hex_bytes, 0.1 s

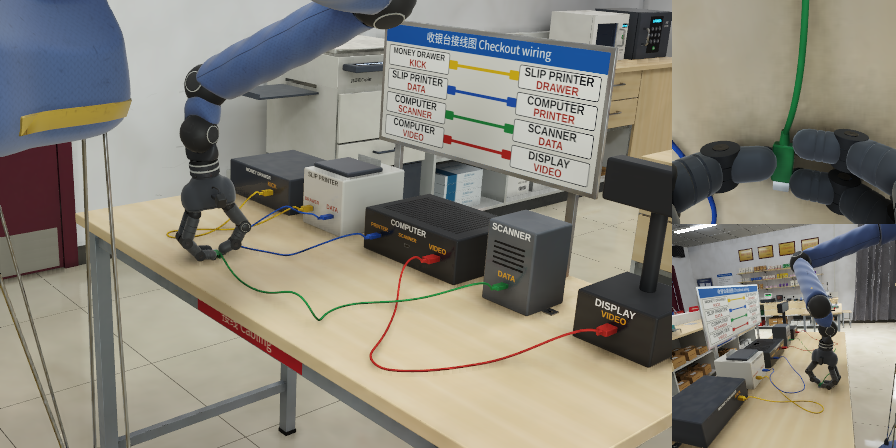R -225 623 1685, 12 99 6, -90 13 -42, 10, tips 0 -17 157, 15 15 159, -15 15 159. Base. Camera 1426, 1 31 95, 100 -4 0

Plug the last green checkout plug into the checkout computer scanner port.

800800800800800800FFF800800800800800800800800800800800800
